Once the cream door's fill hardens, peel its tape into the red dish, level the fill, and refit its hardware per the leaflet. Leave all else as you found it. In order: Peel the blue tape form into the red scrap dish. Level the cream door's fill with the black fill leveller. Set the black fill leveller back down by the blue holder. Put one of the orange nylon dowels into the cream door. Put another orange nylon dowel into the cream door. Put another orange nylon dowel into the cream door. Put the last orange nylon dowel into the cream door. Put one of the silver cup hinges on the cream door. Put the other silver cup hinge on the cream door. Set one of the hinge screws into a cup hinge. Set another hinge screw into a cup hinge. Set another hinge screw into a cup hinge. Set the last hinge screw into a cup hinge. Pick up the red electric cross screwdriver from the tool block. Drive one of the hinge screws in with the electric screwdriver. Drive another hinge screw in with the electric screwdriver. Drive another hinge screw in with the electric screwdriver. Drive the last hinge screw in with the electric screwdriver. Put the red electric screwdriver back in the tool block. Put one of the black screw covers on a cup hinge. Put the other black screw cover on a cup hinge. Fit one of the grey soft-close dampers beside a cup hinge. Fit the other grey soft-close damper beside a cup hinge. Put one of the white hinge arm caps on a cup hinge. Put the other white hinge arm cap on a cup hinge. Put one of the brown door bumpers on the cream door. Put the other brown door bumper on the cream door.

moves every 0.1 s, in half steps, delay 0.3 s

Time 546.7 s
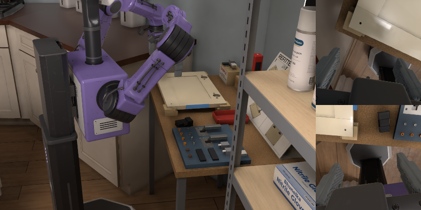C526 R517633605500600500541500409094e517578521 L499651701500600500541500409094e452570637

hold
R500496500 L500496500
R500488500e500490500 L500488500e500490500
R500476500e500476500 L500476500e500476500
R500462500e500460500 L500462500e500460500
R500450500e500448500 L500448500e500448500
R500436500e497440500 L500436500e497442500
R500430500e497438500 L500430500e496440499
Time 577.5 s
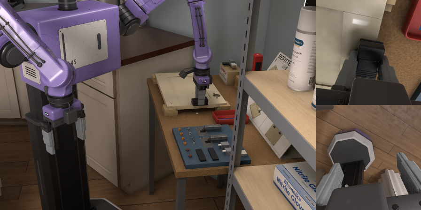C526 R439642479500600500433500425094e384524484 L547677625500600500516500401037e527540626

L492504500
L514504503
L533504507
L548504508
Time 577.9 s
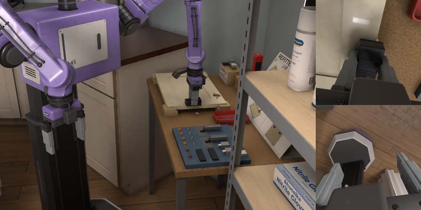C526 R439642479500600500433500425094e384524484 L541677624500600500515500401037e527539625

L555504510
L554504508
L545504508
hold
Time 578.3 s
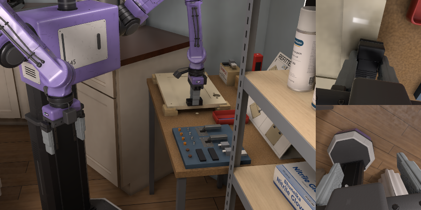C526 R439642479500600500433500425094e384524484 L545677625500600500515500401037e527540627

L508504503
L487504499
L467504496
L453504493
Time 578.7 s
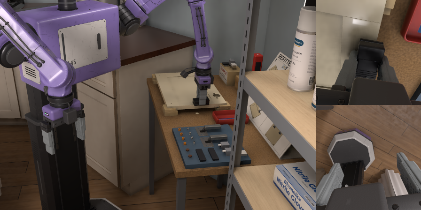C526 R439641479500600500433500425094e384524484 L552677626500600500515500401037e528541628

L443504492
L446504492
L455504495
hold
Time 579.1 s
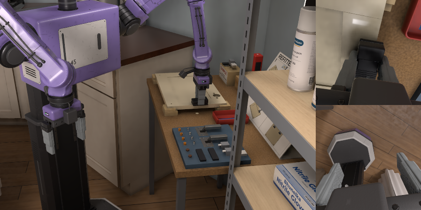C526 R439642479500600500433500425094e384524484 L547677625500600500515500401037e527540626

L492504500
L514504503
L534504506
L548504508
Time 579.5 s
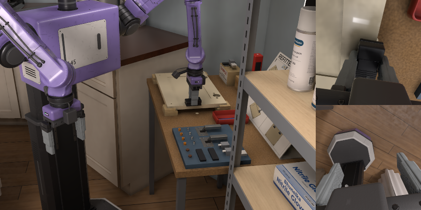C526 R439642479500600500433500425094e384524484 L541677624500600500515500401037e527539625

L555504510
L554504508
L544504507
L531504506
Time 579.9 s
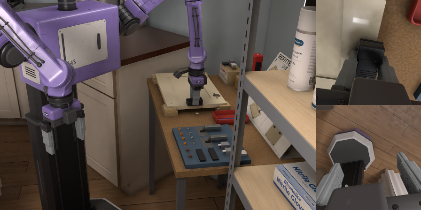C526 R439641479500600500433500425094e384524484 L545677625500600500515500401037e527540627

hold
hold
hold
L504504501
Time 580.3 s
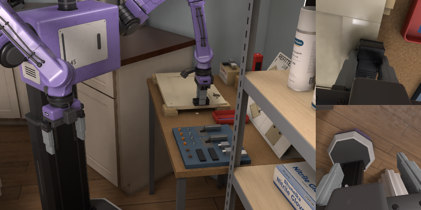C526 R439641479500600500433500425094e384524484 L552677626500600500515500401037e528541628

hold
hold
L507486499
L513470499500498500500
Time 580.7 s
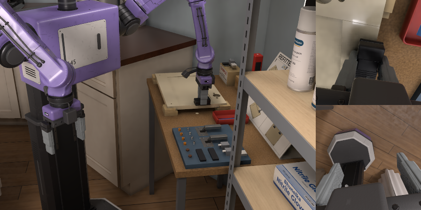C526 R439641479500600500433500425094e384524484 L552677626500600500515500401037e528541628

L518456499
L517454497
L511464497
hold
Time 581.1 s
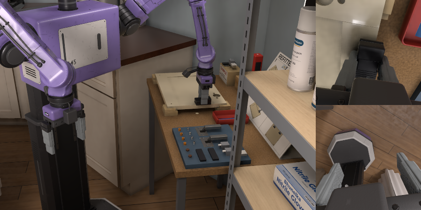C526 R439641479500600500433500425094e384524484 L554675626500600500516500401037e526539628

hold
hold
L501500501
hold
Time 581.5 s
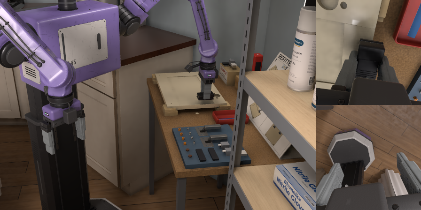C526 R439641479500600500433500425094e384524484 L555669625500600500516500401037e524536629

L497500497
L483502477500496500500
L464504453500490500500
L442506425500484500500
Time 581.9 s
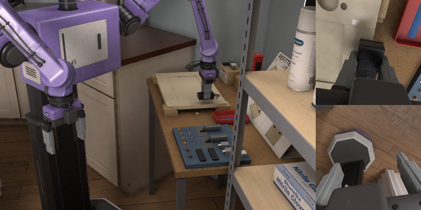C526 R439641479500600500433500425094e384524484 L555669625500600500516500401037e524536629

L425506403500480500500
L412510390500476500500
L408516383500474500500
L411532389500476500500
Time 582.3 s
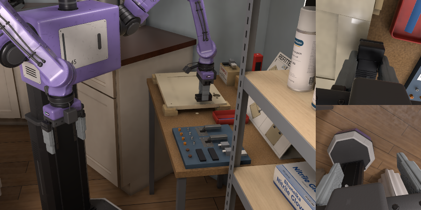C526 R439641479500600500433500425094e384523484 L550670619500600500521500402037e524535620

L418550398497480500500
L440568427497486500500
L463578455
L483570480
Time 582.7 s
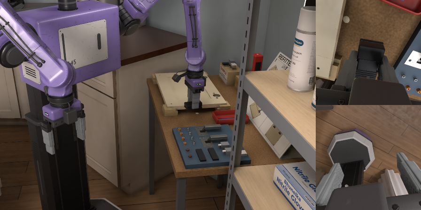C526 R439641479500600500433500425094e384523484 L537673601500600501533501406037e523536602

L494556494
L499534499
L500518500
hold
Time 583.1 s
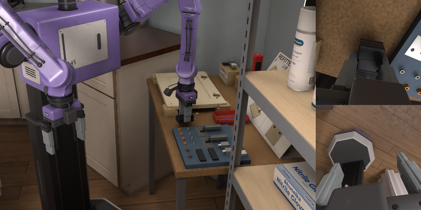C526 R439642479500600500433500425094e384524484 L531684594500600500538500407037e528546595

hold
hold
hold
L500500500500500500510
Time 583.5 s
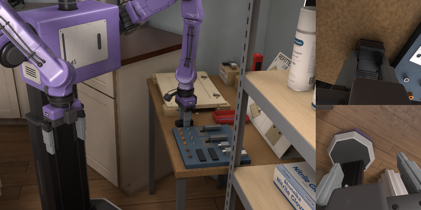C526 R439641479500600500433500425094e384524484 L531687594500600499538499407037e530548595

L500498500500500500508
hold
hold
hold
